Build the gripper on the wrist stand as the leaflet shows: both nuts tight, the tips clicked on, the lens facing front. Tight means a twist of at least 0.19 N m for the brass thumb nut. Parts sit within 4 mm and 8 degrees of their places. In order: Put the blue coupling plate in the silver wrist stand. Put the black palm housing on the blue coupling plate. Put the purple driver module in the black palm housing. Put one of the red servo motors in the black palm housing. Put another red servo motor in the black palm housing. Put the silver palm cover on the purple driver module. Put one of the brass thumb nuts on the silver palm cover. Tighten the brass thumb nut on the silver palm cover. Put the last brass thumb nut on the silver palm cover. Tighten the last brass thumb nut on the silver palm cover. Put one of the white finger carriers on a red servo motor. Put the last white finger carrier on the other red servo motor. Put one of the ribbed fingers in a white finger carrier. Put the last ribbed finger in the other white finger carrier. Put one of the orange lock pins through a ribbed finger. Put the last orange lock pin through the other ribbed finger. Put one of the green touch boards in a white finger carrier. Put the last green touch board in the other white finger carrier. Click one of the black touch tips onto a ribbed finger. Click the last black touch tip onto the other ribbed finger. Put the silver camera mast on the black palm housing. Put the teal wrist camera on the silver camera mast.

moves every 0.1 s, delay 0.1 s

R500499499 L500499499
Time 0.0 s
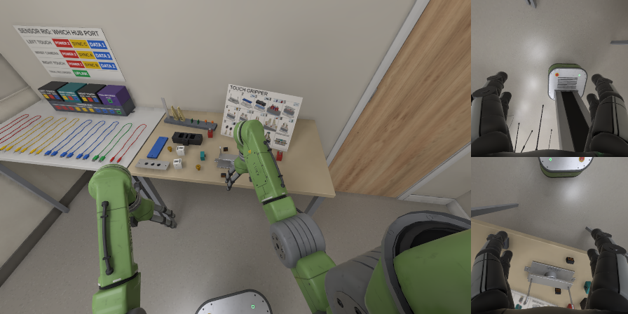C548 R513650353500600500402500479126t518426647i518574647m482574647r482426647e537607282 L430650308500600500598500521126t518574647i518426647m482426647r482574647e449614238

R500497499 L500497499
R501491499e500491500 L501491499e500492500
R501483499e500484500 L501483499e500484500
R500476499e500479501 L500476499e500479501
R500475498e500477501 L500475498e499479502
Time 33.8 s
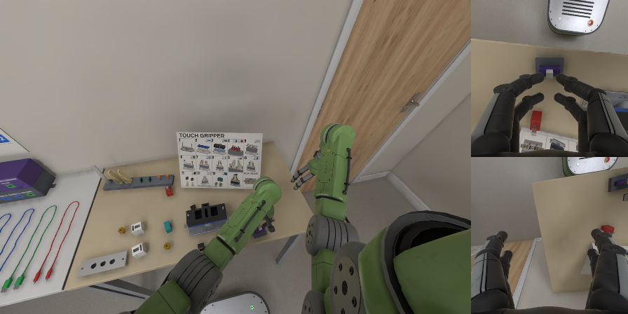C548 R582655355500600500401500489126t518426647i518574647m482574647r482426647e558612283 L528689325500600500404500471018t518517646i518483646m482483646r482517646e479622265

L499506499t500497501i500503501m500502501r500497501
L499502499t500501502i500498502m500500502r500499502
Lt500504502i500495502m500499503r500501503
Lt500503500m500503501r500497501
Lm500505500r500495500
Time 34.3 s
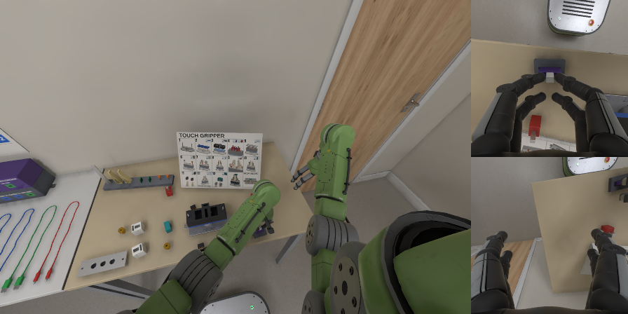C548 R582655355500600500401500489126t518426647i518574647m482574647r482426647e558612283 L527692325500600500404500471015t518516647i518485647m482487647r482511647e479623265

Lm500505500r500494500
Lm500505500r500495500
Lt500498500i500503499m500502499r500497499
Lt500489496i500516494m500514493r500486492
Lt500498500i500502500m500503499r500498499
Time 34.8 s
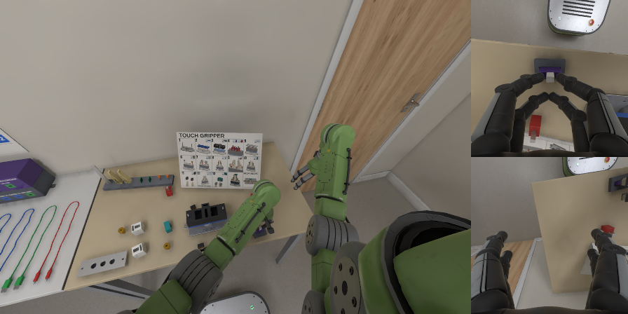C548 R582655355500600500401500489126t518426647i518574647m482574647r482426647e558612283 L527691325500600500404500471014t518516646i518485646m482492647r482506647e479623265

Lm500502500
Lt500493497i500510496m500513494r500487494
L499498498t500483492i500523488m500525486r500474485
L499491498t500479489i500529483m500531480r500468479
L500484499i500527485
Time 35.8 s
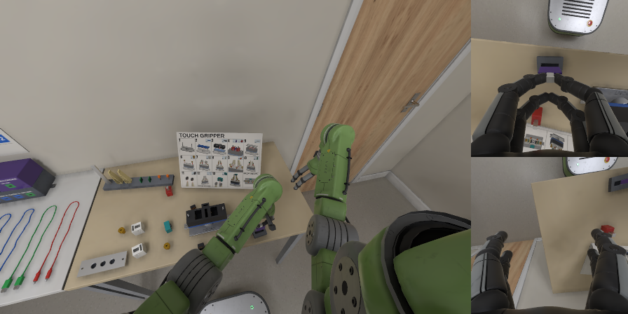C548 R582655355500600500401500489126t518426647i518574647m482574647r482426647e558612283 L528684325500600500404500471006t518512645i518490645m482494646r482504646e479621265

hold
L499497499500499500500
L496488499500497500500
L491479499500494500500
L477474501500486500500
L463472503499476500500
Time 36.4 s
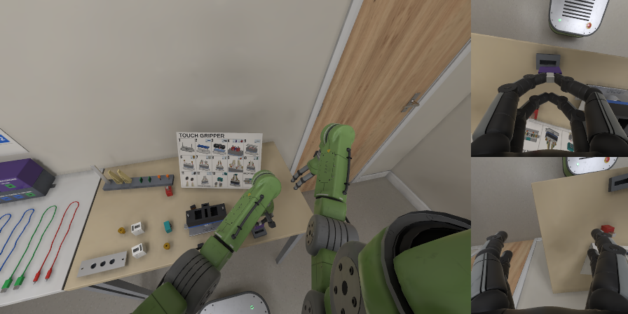C548 R582655355500600500401500489126t518426647i518574647m482574647r482426647e558612283 L525677325500600500407500464006t518512645i518490645m482494646r482504646e478620264

L455475504499469500500
L451480505499467501500e480495495
L449484505499466501500
L449486505499465501500
L449487505499464501500
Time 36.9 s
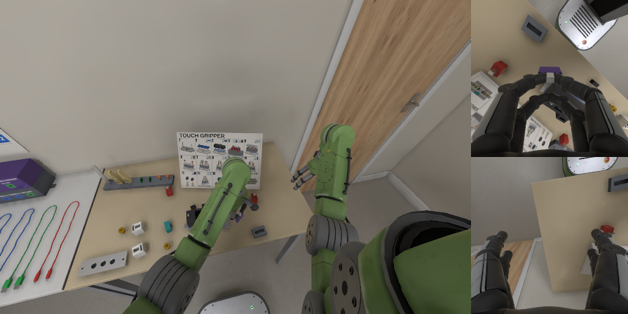C548 R582655355500600500401500489126t518426647i518574647m482574647r482426647e559612283 L500666329500600499442500418006t518512645i518490645m482494646r482504646e467616261

L448488505500464501500
L448490505500465501500
L450492505499466501500
L456498504499470502500
L465506503500476502500
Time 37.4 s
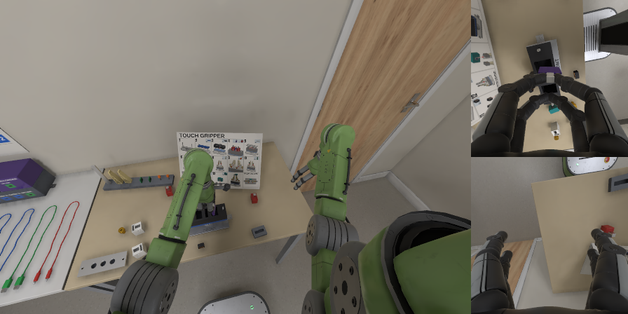C548 R582655355500600500401500489126t518426647i518574647m482574647r482426647e559612284 L473661332500600498504498400006t518512645i518490645m482494646r482504646e458611259

L480514501500487501500
L493518499
L499512499
L500504499501500500500e500506500
Re500497500 Le500505500
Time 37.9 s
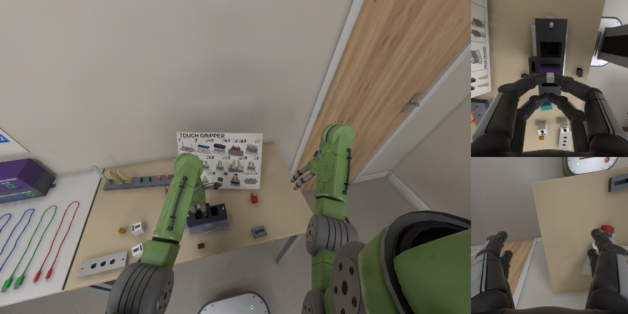C548 R582655355500600500401500489126t518426647i518574647m482574647r482426647e559612283 L466667333499600498521498402006t518512645i518490645m482494646r482504646e455613258

hold
hold
L501502498
L502503497
L501503497
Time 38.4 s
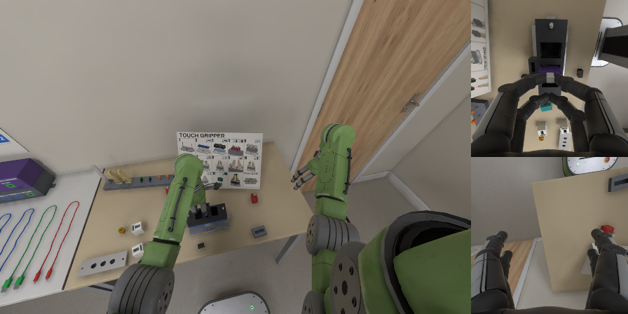C548 R582655355500600500401500489126t518426647i518574647m482574647r482426647e559611283 L466668333500600498521499402006t518512645i518490645m482494646r482504646e455615258

L500503498
L500503499
L499502499
L499501499
hold
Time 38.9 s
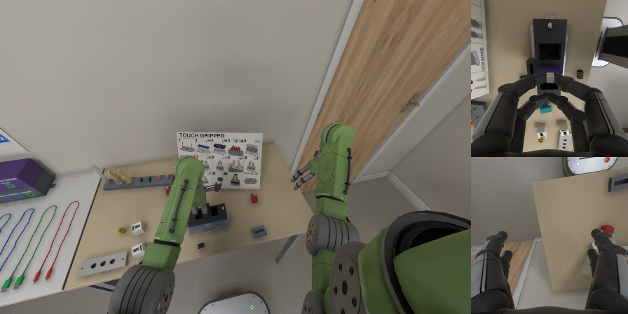C548 R582655355500600500401500489126t518426647i518574647m482574647r482426647e559611283 L467670332499600498521498402006t518512645i518490645m482494646r482504646e455615257

hold
hold
L499505499
L499510499
L499512499
L500512499500500500500
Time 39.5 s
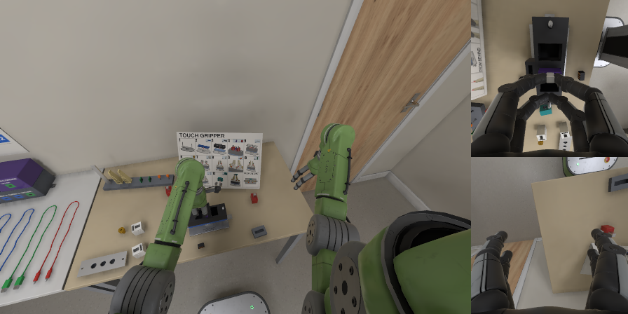C548 R582655355500600500401500489126t518426647i518574647m482574647r482426647e559611283 L467673333500600498521498402006t518512645i518490645m482494646r482504646e455616257

L500512498
L500511498
L499506499
L499501499
hold
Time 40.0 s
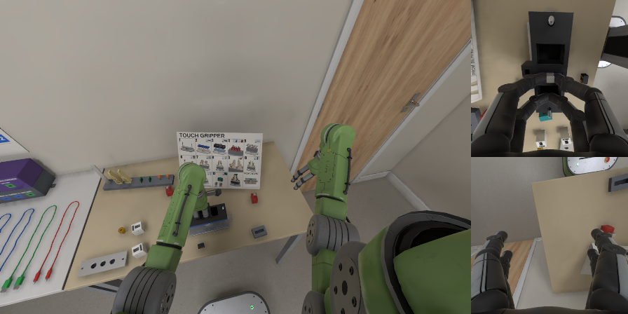C548 R582655355500600500401500489126t518426647i518574647m482574647r482426647e559611283 L467678333499600498521498402006t518511645i518490645m482494646r482504646e455619257

hold
Lt500485493i500521490m500524487r500476486
Lt500495498i500507497m500509496r500491496
Lt500501500i500499500m500499500r500501500
Lt500501500r500501500
Lt500502500i500499500m500499500r500501500
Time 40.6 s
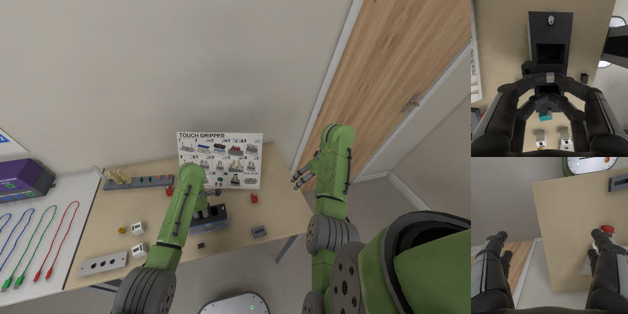C548 R582655355500600500401500489126t518426647i518574647m482574647r482426647e559611283 L467678333499600498521498402008t518513646i518488645m482493647r482505647e455619257

Lt500502500i500498500m500498500r500502500
Lt500506500i500494500m500493500r500506500
Li500493501m500490500r500512500
Lt500503501i500496501
Lt500500501
hold
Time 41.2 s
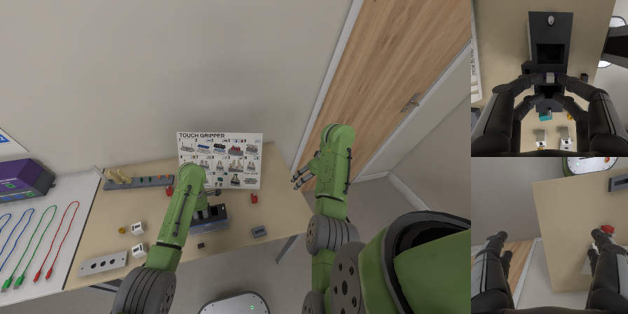C548 R582655355500600500401500489126t518426647i518574647m482574647r482426647e559611283 L467678333499600498521498402022t518520646i518481646m482483647r482516647e455619257

hold
L497491501500497500500
L492483504500492500500t500502500i500498500m500498500r500503500
L479485513500481500500
L467491522501469500500m500498500
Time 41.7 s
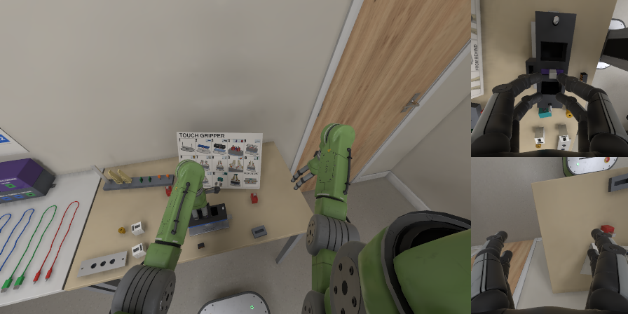C548 R582655355500600500401500489126t518426647i518574647m482574647r482426647e559611283 L465675334499600498526498404022t518519647i518481646m482481647r482519647e455617258

L461495527501463501500
L460497527501462501500
L460498527501461501500
L460498527501461501500
Re500499501 L459499527502461501500e483491529
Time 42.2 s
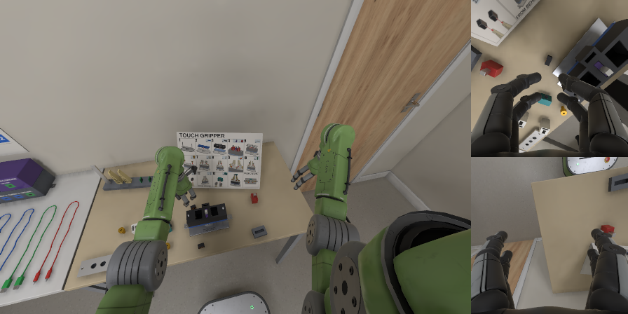C548 R582655355500600500401500489126t518426647i518574647m482574647r482426647e559611283 L446672348500600498580499440025t518521647i518479646m482479647r482521647e449611271

Re500498501 L460500527502462501500e482491528
L460501526502462501500
L461503526502463500500
L466508523502468500500
L474513518502475501500
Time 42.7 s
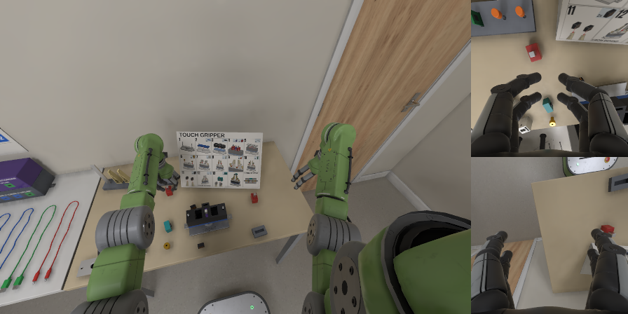C548 R582654355500600500401500489126t518426647i518574647m482574647r482426647e559609283 L424672363501600499600499507025t518521647i518479646m482479647r482521647e439602288

L486518509501485501500
L495520502
L500513499
hold
hold
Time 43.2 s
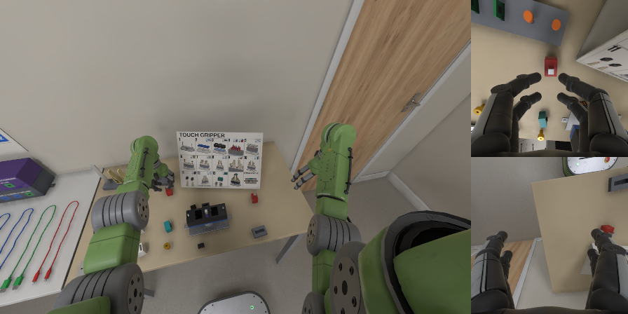C548 R583654354500600500401500489126t518426647i518574647m482574647r482426647e559609282 L417681368501600499595500531025t518521647i518479646m482479647r482521647e435601294

hold
hold
hold
L501509497t500499500i500501500m500502500r500498500
L502517497t500494498i500508498m500509497r500491497
L501520497t500498500i500502500m500502500r500497500
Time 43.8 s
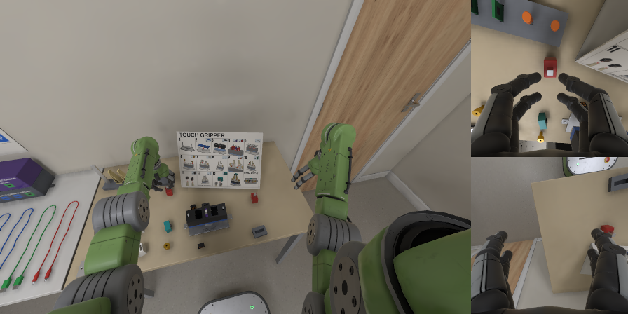C548 R582654355500600500401500489126t518426647i518574647m482574647r482426647e559609283 L418682368500600500595500531025t518521647i518479646m482479647r482521647e435602294

L500517498t500497499i500504499m500505499r500495499
L500513498t500491497i500512495m500513495r500487495
L500506499501499500500t500497501i500503501m500503501r500497501
Lt500499502i500500502m500500502r500499502
Lt500505501i500494502m500499503r500501503
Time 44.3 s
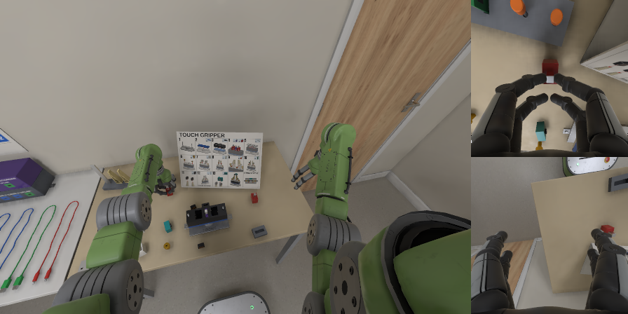C548 R582654354500600500401500489126t518426647i518574647m482574647r482426647e559609283 L418690368500600500595500532009t518513645i518488644m482491644r482509644e435604295

Lm500503501r500497501
Lt500503500m500505500r500495500
Lm500505500r500495500
Lt500499500i500502500m500502499r500497499
Lt500489496i500515495m500514493r500486493
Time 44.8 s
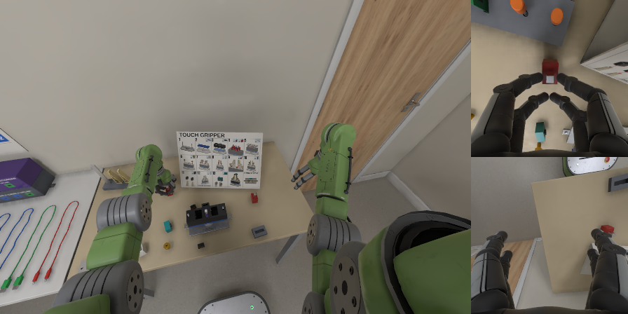C548 R582654355500600500401500489126t518426647i518574647m482574647r482426647e559609283 L418691368500600500595500532020t518518647i518482646m482492647r482507647e435605295

Lt500498500i500501500m500503500r500497500
Lt500498501i500502501
Lt500496498i500507497m500510495r500490495
Lt500485493i500522490m500523486r500476486
Lt500479489i500530483m500532479r500468478
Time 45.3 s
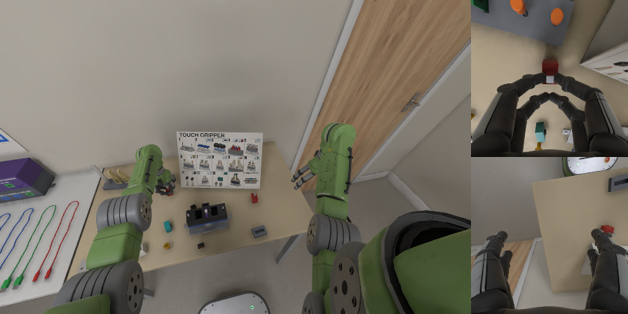C548 R582654355500600500401500489126t518426647i518574647m482574647r482426647e559609283 L418691367500600500595500532008t518513645i518489645m482494646r482506647e435605295

L500493499i500528485r500469480
L500488498m500530481
L500486498
L500488498
L500492498
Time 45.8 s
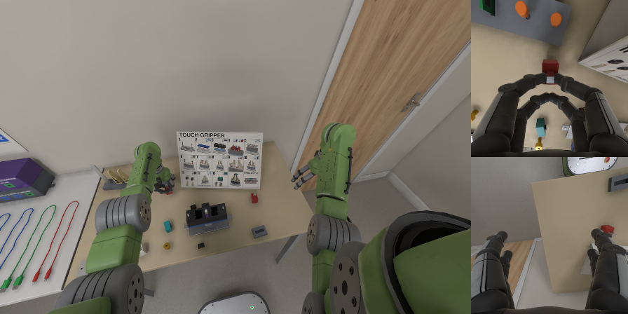C548 R582654354500600500401500489126t518426647i518574647m482574647r482426647e559609283 L418686368500600500595500532006t518512645i518490645m482495646r482505646e435604294

L500496498
hold
hold
hold
hold
L505492494500501500500
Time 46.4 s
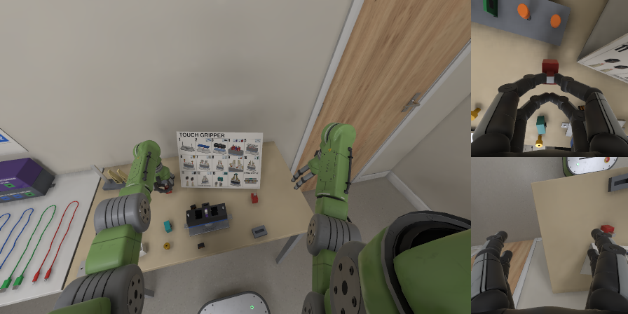C548 R582654354500600500401500489126t518426647i518574647m482574647r482426647e559609283 L418685367500600500595500532006t518512645i518490645m482495646r482505646e435603294

L512484488
L521479479500501500500
L529478472500502500500
L533478469
L534478468499502500500
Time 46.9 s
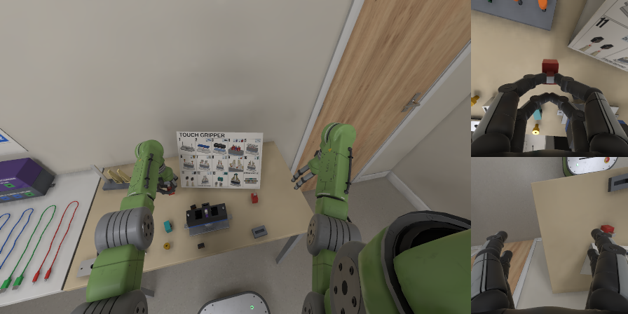C548 R583654354500600500401500489126t518426647i518574647m482574647r482426647e559609282 L427677360500600501595500530006t518512645i518490645m482495646r482505646e441605283

L535479468499503499500
L535480468498503499500
L535480468498502499500
L535480468499502499500
L535482467499502499500
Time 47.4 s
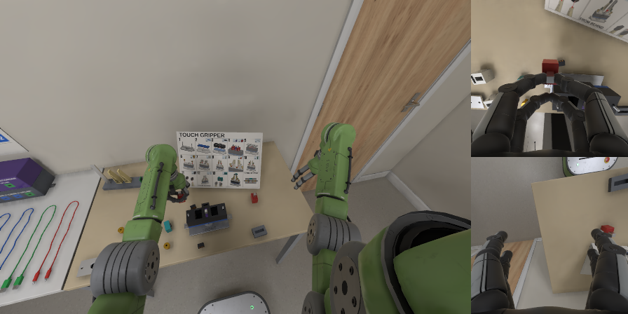C548 R582654355500600500401500489126t518426647i518574647m482574647r482426647e559609283 L445666343500600501597500526006t518512645i518490645m482495646r482505646e449603265

L534485468498502500500
L530493472498502500500
L524502478499502499500
L513513486
L504518495
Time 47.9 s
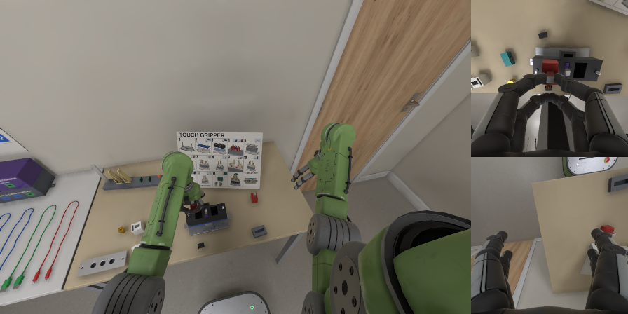C548 R582654355500600500401500489126t518426647i518574647m482574647r482426647e559609284 L462661329500600501598500522006t518512645i518490645m482495646r482505646e453609252

L499512499
L499503499
hold
hold
hold
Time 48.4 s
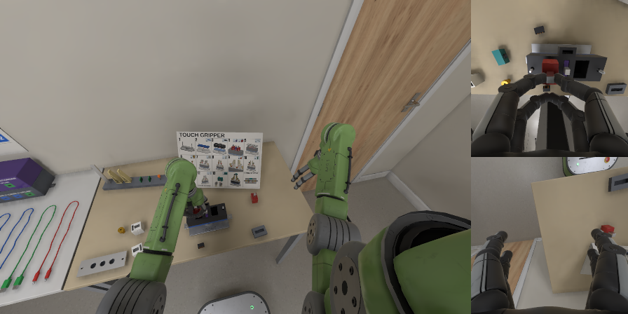C548 R582654355500600500401500489126t518426647i518574647m482574647r482426647e559609283 L463666328501600500598499522006t518512645i518490645m482495646r482505646e454611251

hold
L500502498
L501503497
Re500499501 L501503497e500507501
L500503498
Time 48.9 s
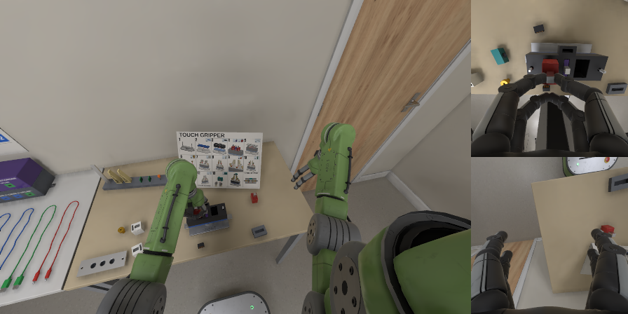C548 R582654355500600500401500489126t518426647i518574647m482574647r482426647e559609283 L463667327501600500598499522006t518512645i518490645m482495646r482505646e454611251

L499503499
L500502499
Le500506503
hold
hold
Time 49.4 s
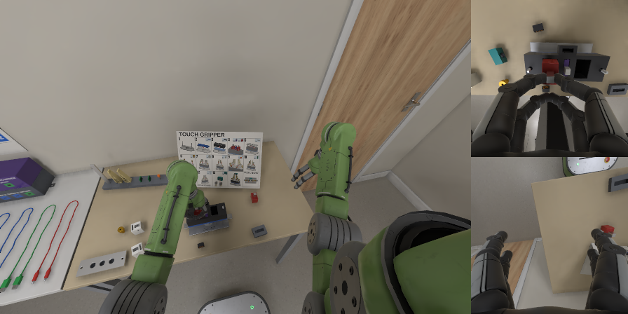C548 R582654355500600500401500489126t518426647i518574647m482574647r482426647e559608283 L464667327501600500598499522006t518512645i518490645m482495646r482505646e454613251

L499505499
L499510499
L499512499
L499512499500500500500
L499512499
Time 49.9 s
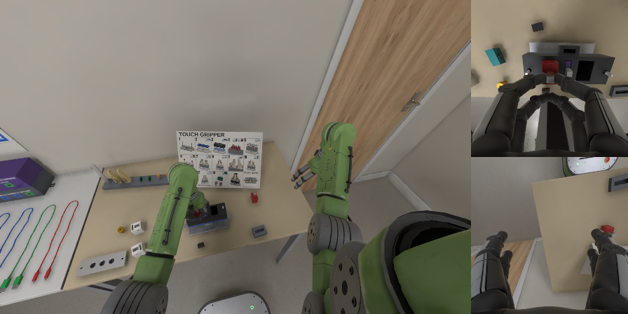C548 R582654355500600500401500489126t518426647i518574647m482574647r482426647e559608283 L464671327501600500598499522006t518512645i518490645m482495646r482505646e454615251

L499510499
L499506498
hold
hold
Lt500490496i500515494m500516492r500483492
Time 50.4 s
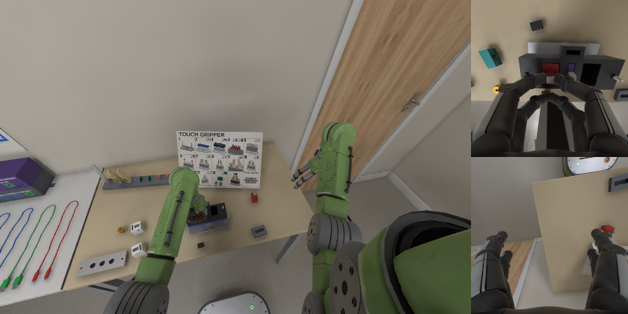C548 R582654355500600500401500489126t518426647i518574647m482574647r482426647e559608283 L463676327501600500598499522006t518512645i518490645m482495646r482505646e453617250

Lt499500500i500501500m500501500r500499500
Lt500501500i500499500m500499500r500501500
Lt500501499i500499499m500499499r500501499
Lt500501499i500498499m500499499r500501499
Lt500502500i500498500m500498500r500502500
Lt500507501i500494501m500491500r500509500
Lm500489500r500511500
Lt500503501i500496501
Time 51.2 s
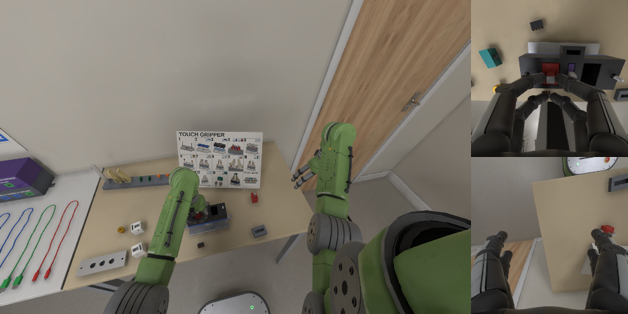C548 R582654355500600500401500489126t518426647i518574647m482574647r482426647e559608283 L463676327501600500598499522015t518517645i518486645m482490646r482510646e454617250

Li500497501
hold
Lt500499500i500497501
hold
hold
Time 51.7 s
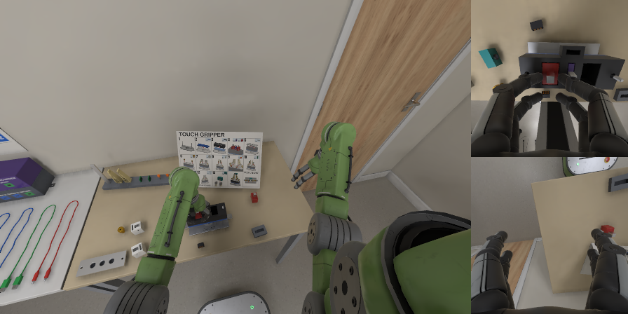C548 R582654355500600500401500489126t518426647i518574647m482574647r482426647e559608283 L463676327501600500598499522022t518520646i518482646m482481646r482519646e453617250

L499489499m500500501e500499502
L497479499500503499500i500498501e500494502
L490475498500515500500i500500501e498493502
L482478497500528500500i500501500e496496501
Re500500501 L478487496500535500500e495502500
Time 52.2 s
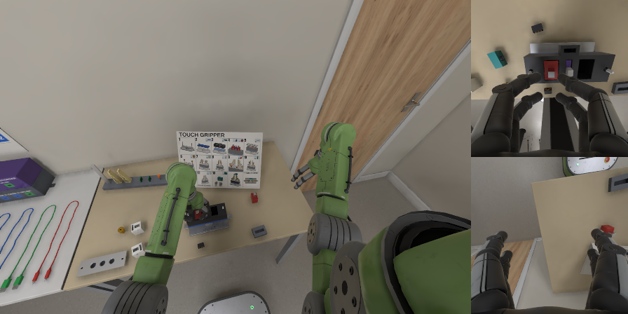C548 R582654355500600500401500489126t518426647i518574647m482574647r482426647e559609283 L462669327501600500599499512023t518519646i518480647m482481647r482519646e453615250

L476495496500538500500
L476501496500539500500
L476502497500539501500
L476504496500539501500
L476505496500539500500
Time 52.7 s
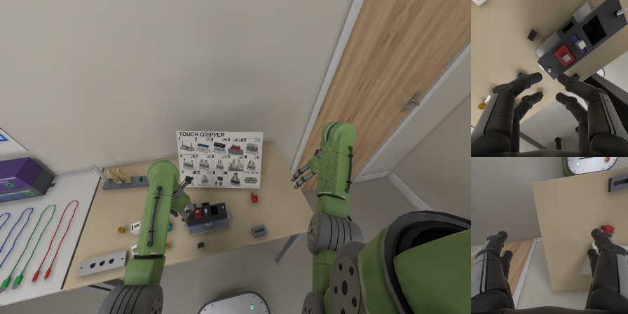C548 R582653355500600500401500489126t518426647i518574647m482574647r482426647e559608283 L449666326501600500584499445022t518519646i518481647m482481647r482519646e451618250

L476506497501539500500
L477507497501538501500
L482509497500530501500
L488510498500520501500
L494507498500510500500
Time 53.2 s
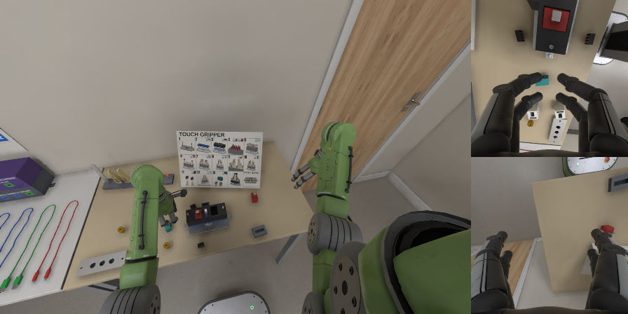C548 R582653355500600500401500489126t518426647i518574647m482574647r482426647e559608283 L438669324500600500530500405022t518519646i518481647m482481647r482519646e448623250

L498502498
hold
hold
B499501500
B492505500
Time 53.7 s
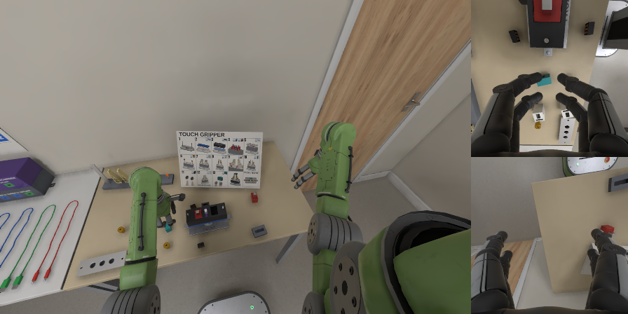C548 R582653355500600500401500489126t518426647i518574647m482574647r482426647e559608283 L436671324500600500522500402022t518519646i518481647m482481647r482519646e448624249

B478511500
L498499496501501500500 B466518500
B460522500
L498497492501500500500 B461521500
B469516500
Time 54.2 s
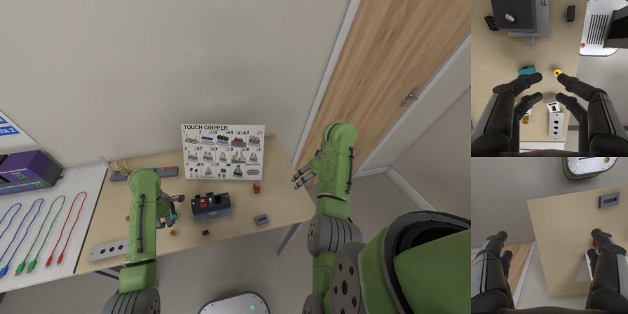C548 R582653354500600500401500489126t518426647i518574647m482574647r482426647e559608284 L435671323500600500521500402022t518519646i518481647m482481647r482519646e448625250

B484508500
hold
hold
hold
hold
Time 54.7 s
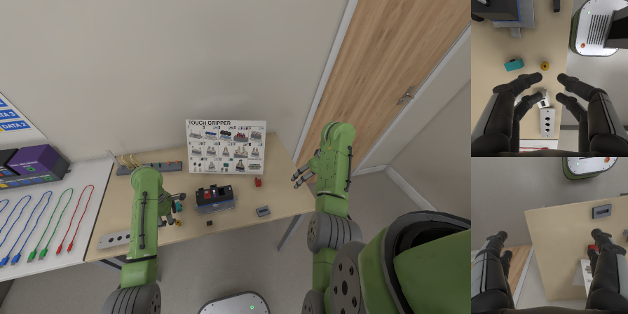C548 R582654355500600500401500489126t518426647i518574647m482574647r482426647e559608283 L436672324500600500521500402022t518519646i518481647m482481647r482519646e448624249

hold
hold
hold
hold
hold
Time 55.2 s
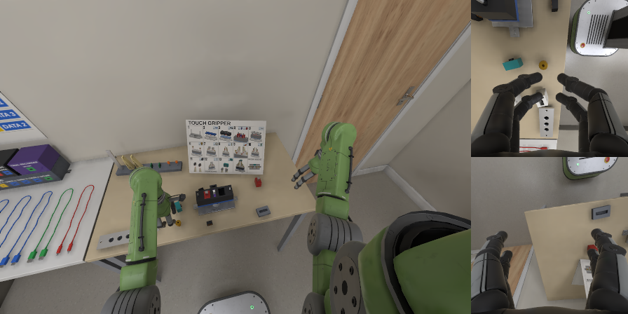C548 R583653355500600501401500489126t518426647i518574647m482574647r482426647e559608285 L436671325500600501521501402022t518519646i518481647m482481647r482519646e449625251

R493501508
R484500511t500503500i500497500m500497500r500503500
R473504515500499500500t500508500i500492500m500492500r500508500
R464511520t500512500i500488500m500488500r500512500 L499499496
R460517525501498500500t500510500i500489500m500489500r500511500
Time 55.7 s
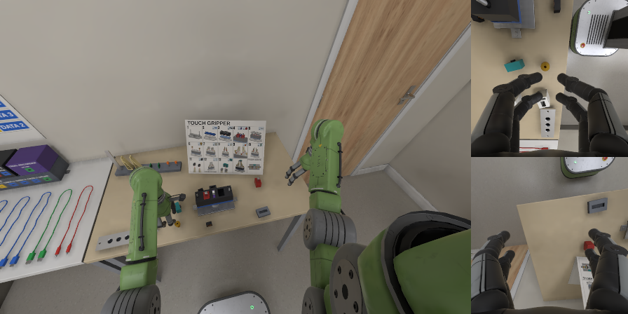C548 R574655361500600499401500489119t518432647i518567647m482567647r482433647e557608286 L436671324500600500521500402022t518519646i518481647m482481647r482519646e448624249

R460520527t500507500i500489500m500489500r500511500e488504519
R460520527501499500500t500505500i500489500m500489500r500511500
R460520527501499500500t500505500i500489500m500489500r500511500
R461520526501498500500t500506500i500489500m500489500r500511500
R462520525t500508500i500489500m500489500r500511500
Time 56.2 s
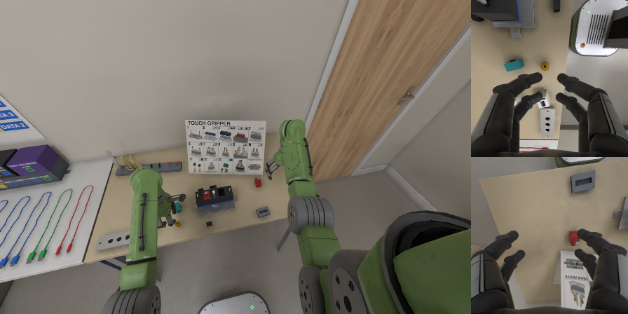C548 R552667376501600499401501486089t518444647i518550647m482550647r482450647e550611298 L436672324500600500521500402022t518519646i518481647m482481647r482519646e448625249

R463519524502499501500t500508500i500489500m500489500r500511500
R466517521502499501500t500509500i500489500m500489500r500511500
R473514517t500509500i500488500m500488500r500512500
R480512513501499501500t500509500i500488500m500488500r500512500
R487512509t500510500i500487500m500487500r500513500
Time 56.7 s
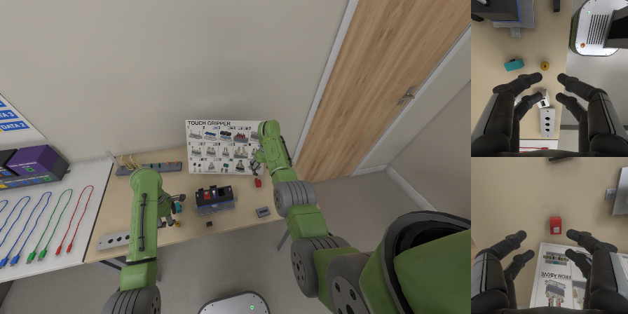C548 R535677387500600499401500484058t518458647i518533647m482533647r482467647e543610310 L436672324500600500521500402022t518519646i518481647m482481647r482519646e448625249

R492511505t500512499i500494499m500494499r500506499
R496507501t500512499i500494499m500494499r500506499
Rt500512500r500503500
R500499499t500504499i500489497m500489497r500511497
Rt500501500i500499500m500499500r500501500
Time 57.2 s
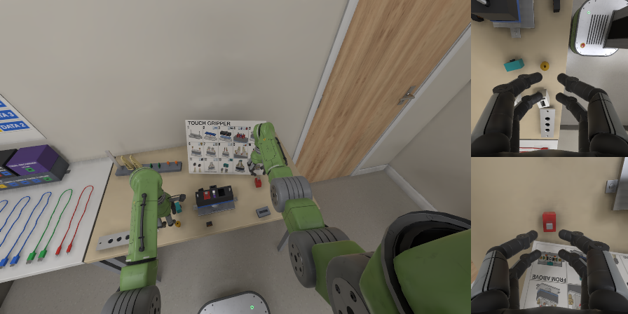C548 R532681390500600499401500484029t518476647i518521646m482521646r482478646e541610313 L436672324500600500521500402022t518519646i518481647m482481647r482519646e448625249

R500501499t500504500i500499501m500499501r500501500
R500508497t500503501
R500515495501500500500t500504501r500501501
R501517496t500503499i500495498m500495498r500505499
R501516497t500509497i500487496m500487496r500513496
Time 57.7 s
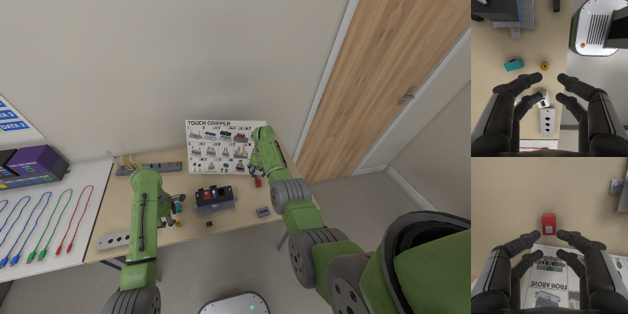C548 R532685389500600500401500484022t518480647i518519647m482519647r482482646e541612313 L436672324500600500521500402022t518519646i518481647m482481647r482519646e448625249

R500511499t500505500i500496500m500496500r500503500
R500506499i500499502m500499502r500501502
R500502499t500496501i500506502m500500502r500500502
Rm500497501r500503501
Rm500495500r500505500
